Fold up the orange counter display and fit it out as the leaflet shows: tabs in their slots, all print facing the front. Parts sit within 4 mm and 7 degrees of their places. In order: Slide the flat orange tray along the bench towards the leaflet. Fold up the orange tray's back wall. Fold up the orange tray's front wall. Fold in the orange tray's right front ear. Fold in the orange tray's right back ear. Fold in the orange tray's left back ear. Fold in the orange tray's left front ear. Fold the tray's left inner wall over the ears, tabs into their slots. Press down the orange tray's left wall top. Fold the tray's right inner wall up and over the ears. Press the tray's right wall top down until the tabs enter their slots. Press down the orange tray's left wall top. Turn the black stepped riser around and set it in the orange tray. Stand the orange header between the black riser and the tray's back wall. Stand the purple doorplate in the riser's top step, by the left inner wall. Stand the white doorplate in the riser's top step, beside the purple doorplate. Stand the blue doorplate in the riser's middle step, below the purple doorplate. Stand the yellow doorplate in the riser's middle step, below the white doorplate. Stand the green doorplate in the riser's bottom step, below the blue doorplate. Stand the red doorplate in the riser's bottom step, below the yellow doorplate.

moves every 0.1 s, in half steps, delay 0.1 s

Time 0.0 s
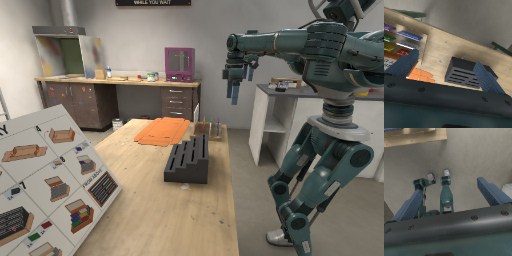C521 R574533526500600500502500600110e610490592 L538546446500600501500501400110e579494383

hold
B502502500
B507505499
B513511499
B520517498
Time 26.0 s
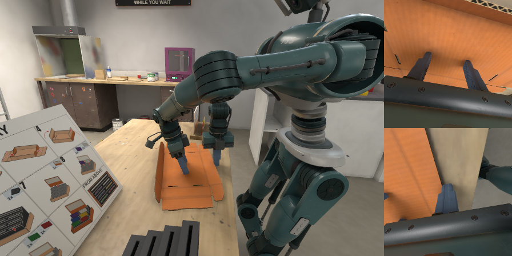C521 R522602412502600501600498510000e522539487 L493600405532595504489500599064e509513347

R474474499499502506500
R470472499499502511500
R463476498498502517500
R459478498497502525500
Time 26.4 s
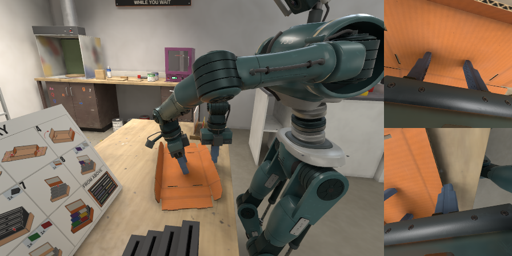C521 R519597412496600500599504510000e521537488 L493600405532595504489500599064e509513347

R455486496496502531500
R453494497496502536500 L511520501
R449504495496502536500
R453512497498502532500 L509520500
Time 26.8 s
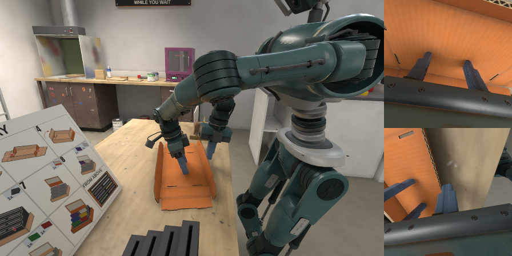C521 R513595411476597498597524509000e520534488 L493600405532595504489500599064e509513347

R456516499498502528500
R462522500498502521500
R467524500499502515500
R475518501501500512500
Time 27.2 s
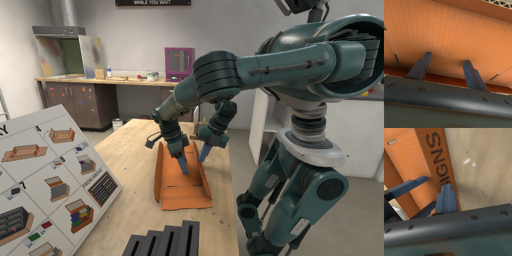C521 R506597410461592496592539508000e520535487 L493600405533594504489500599064e509513347

R494496504501500503500 L507520499
R510476507501498494500
R525454517505488480500
R535444528509472471500
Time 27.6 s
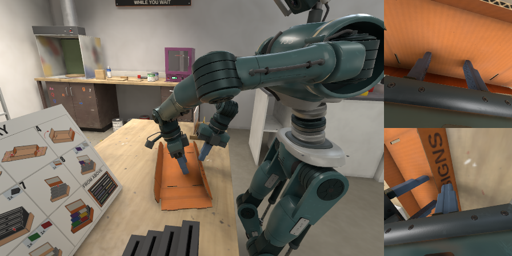C521 R509593412465594496593535512000e519532489 L493600405533594504489500599064e509513347

R528458547514446476500
R518480564515420483500 L505516498501500498490
R511494574514408485500 L505500498
R510496576514406485500 L505484489498500504500
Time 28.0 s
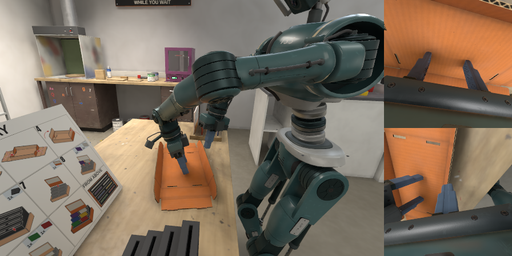C521 R514587424482598493578519560000e519523503 L493600405533594504489500599054e509513347

R510496576515406487500 L499484462497500525500
R513496575515406487500 L495490433495500547500e519438429
R511498574513406486500 L497498432497500547500
R510502571513412486500 L498500450499500535500
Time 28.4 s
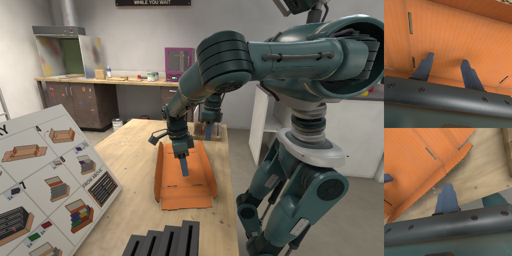C521 R516587440495600496524505597000e522514516 L492598394508600501489500599054e513503335

R505518554511436492500 L497500474498500519500
R503532530507462495500
R500526513504484497500
hold
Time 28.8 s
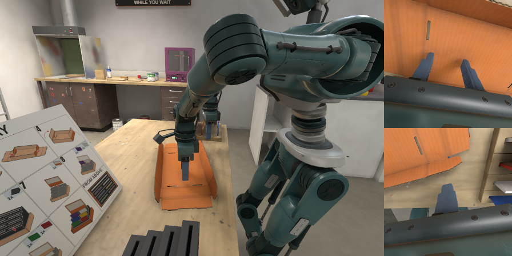C521 R517591448500600501491499600000e524514520 L492598391500600500489500599054e514501332

hold
hold
R498512499 L499520502
R495526502500498500500 L496534503500498500500
R494536504 L496528503
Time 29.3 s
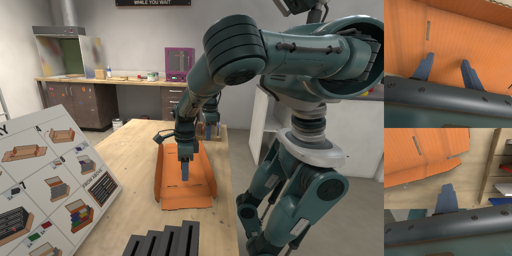C521 R516593448500600501491499600000e524515519 L492600391500600500489500599054e513503334

R488536506
R469524505
R447510503
R439500493
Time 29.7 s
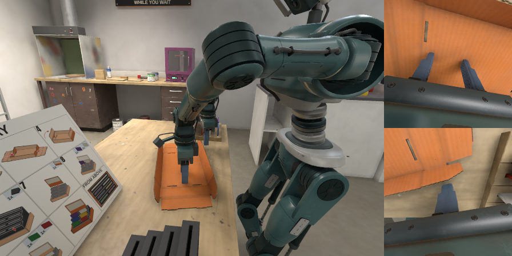C521 R512599449500600501490499600000e524517518 L492601391500600500489500599054e513503334

R440500478
R437502456
R440504440
R461502434
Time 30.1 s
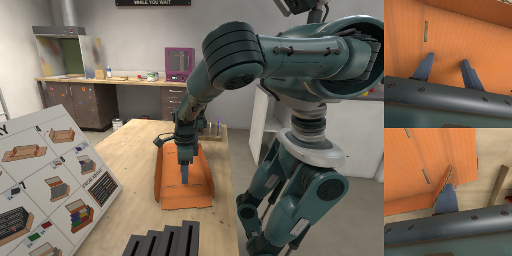C521 R500599443500600501490499600000e520518509 L492601391500600500488500599054e513503334

R488500438
R511500445
R525502452
R534502466
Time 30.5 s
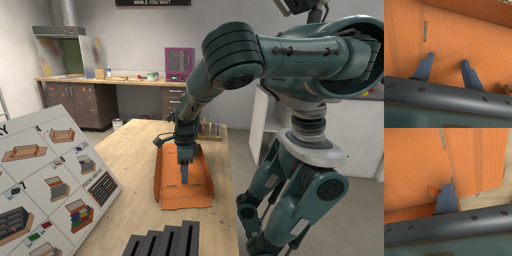C521 R498599430500600501491499600000e517520499 L491601391499600500488500599054e513503334

R533500478
R518498491
R502492501
R485468508
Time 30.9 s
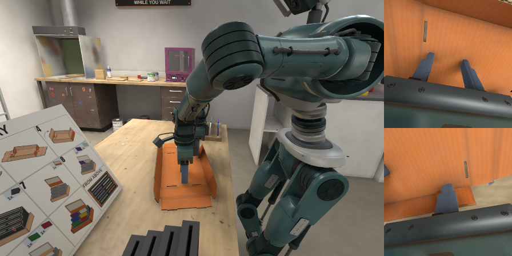C521 R504598426500600501490499600000e516520497 L491601391499600500488500599054e513503334

R473444514
R452434521
R430440530
R405466536
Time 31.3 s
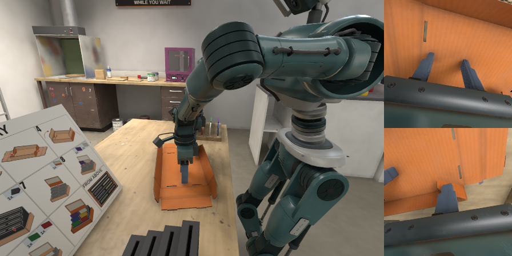C521 R494585431500600501491499600000e516513501 L491601391499600500488500599054e513503334

R390494535
R382508536
R383510535499498502500
R390518534
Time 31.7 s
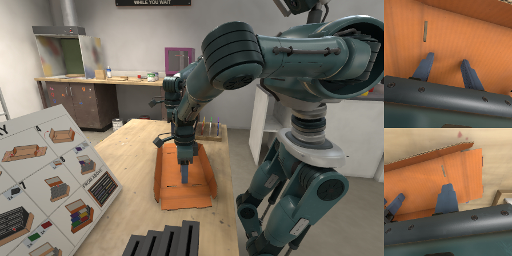C521 R474585438501600501491499600000e515513497 L491601391499600500488500599054e513503334

R406532530
R440560518
R479578507
R521560508
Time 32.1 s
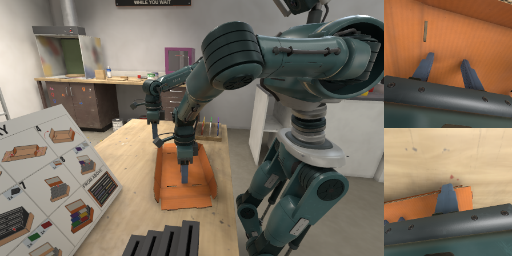C521 R458593443500600500490500599000e515520488 L491601391500600500488500599054e513503334

R548526512
R557504506
R562502490
R567504468
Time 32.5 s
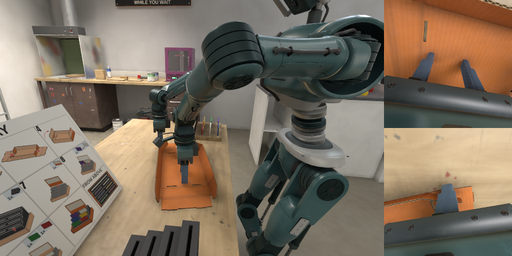C521 R467598444499600500490499599000e517520498 L491601391499600500488500599054e513503334

R568504451
R548502443
R522502442
R497502443
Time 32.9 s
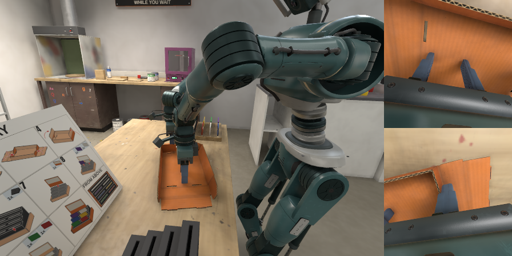C521 R479598433499600501490499599000e516520495 L491601391499600500488500599054e513503334

R481502447
R472502457
R470500470
R481498489
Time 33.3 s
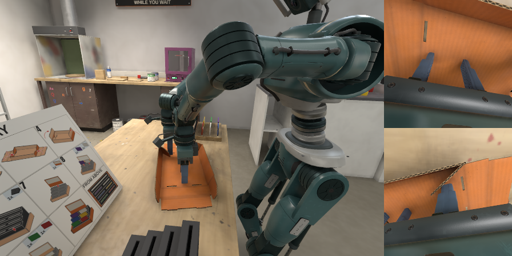C521 R475599424500600501490499599000e515522484 L491601391499600500488500599054e513503334

R495490502
R508468511
R519444516500500500540 L499508497500500500460
R535438519500500500540 L490480493500500500460
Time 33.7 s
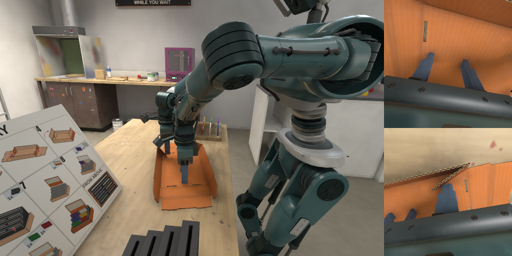C521 R476592425499600500490499599002e514518488 L491601391499600500488500599049e513503334

R549450513501500498540 L479446488501500498460
R559490493501500498540 L462420477500500500460
R557532474500502500534 L452424461e518454473
R538560476 L437452438
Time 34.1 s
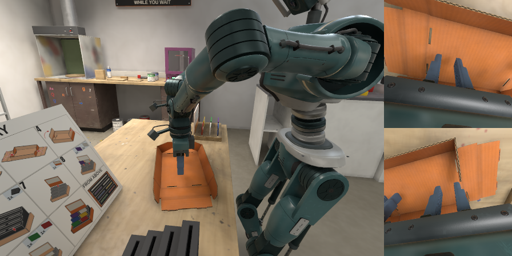C521 R486588425500600501490499599034e515516493 L486589388500600500488500599017e516496329

R514562489 L423478421
R501540498 L420496413
R500516500 L425502417
L448522442
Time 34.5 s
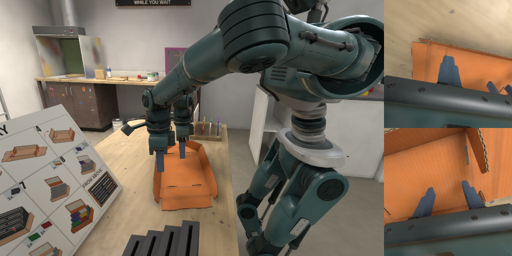C521 R489597423500600501491499600054e515520491 L471585371500600500488500599000e519497324

L473536469
L491530491
L498512499
hold
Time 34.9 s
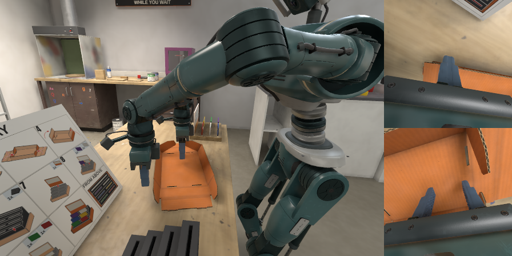C521 R489598423499600500491500600054e515520491 L465590365500600500488500599000e518501325

hold
R497514496501498498500 L500514500
R494528495501496498500 L501526498502498501500
R495534496 L502538496
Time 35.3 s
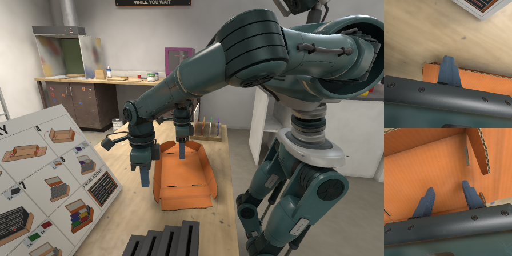C521 R488599422500600501490499599054e515522489 L465592365500600500488500599000e518502325

R498528499 L505538494500496500500
R500520500 L526524497
R500520500500500500500 L548510497
L556502507
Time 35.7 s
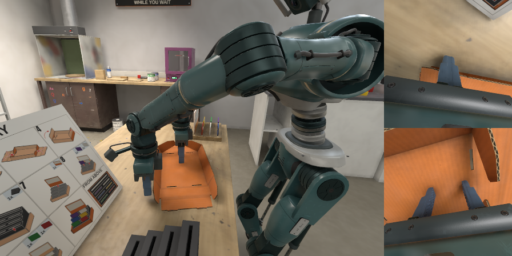C521 R488602422500600500489500599054e516523489 L469598364499600500486500599000e519504323

L558504523
L556504545e503504495
L554502562
L535502566
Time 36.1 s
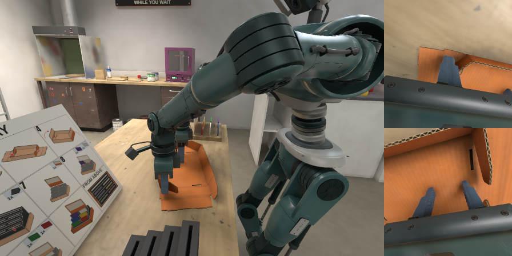C521 R488602422500600500489500599054e516523489 L481598371499600500486500599000e520504321

L508500562
L482500556
L466502548
L461502535
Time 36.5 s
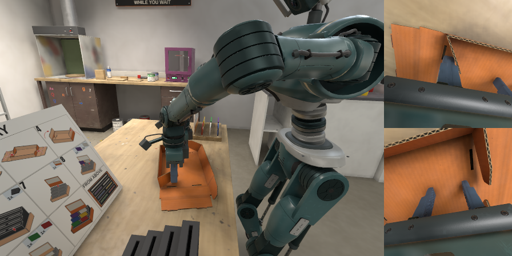C521 R488602422500600500489500599054e516523489 L482598383499600500486500599000e515505330

L464500520
L479498507
L494492499
L509468491
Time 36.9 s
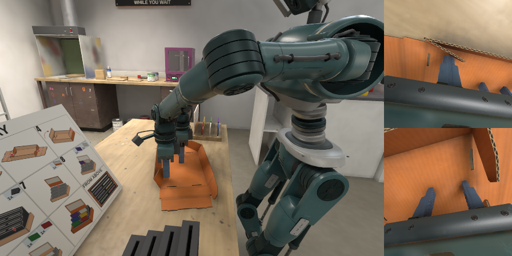C521 R488602422500600500489500599054e516523489 L477597387500600500486500599000e514506333

L522444486
L544434477
L570442470
L593470463e543470439
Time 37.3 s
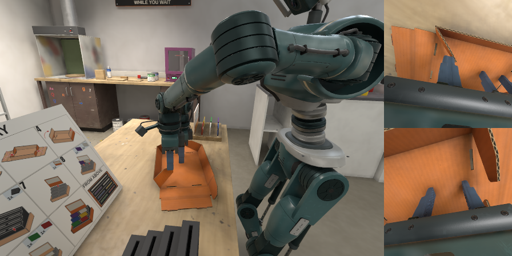C521 R488602422500600500489500599054e516523489 L484586384499600501486499599000e519498323

L608496465e543482443
L614508466
L616512467
L608518470e549530448
